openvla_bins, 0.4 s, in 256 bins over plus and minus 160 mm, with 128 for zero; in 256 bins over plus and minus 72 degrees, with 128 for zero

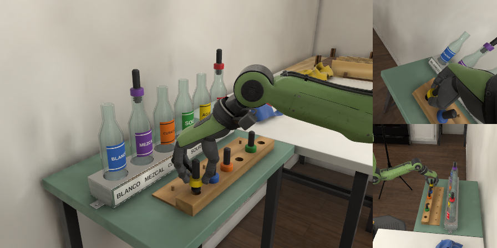R 19 108 652, 1 92 38, -97 -9 24, 22, tips 15 28 124, 21 64 125, 3 65 125, -13 59 122. Base. Camera 1237, -1 -92 -38

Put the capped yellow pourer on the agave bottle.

130 60 144 128 144 135 18 128 126 128 128 129 129 129 129 128 128 128 128 128 128 128
